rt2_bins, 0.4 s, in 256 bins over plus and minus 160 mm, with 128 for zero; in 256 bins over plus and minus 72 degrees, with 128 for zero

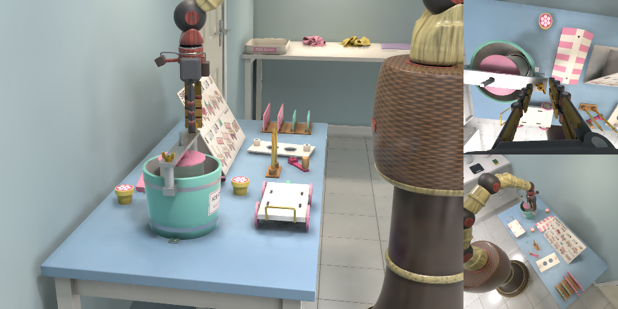R 715 168 243, 0 0 -100, 3 -100 0, 38. Base. Camera 543 1639 662, 4 -94 -33, -100 -5 0

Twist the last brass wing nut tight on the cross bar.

0 128 128 128 128 128 128 253 128 128 128
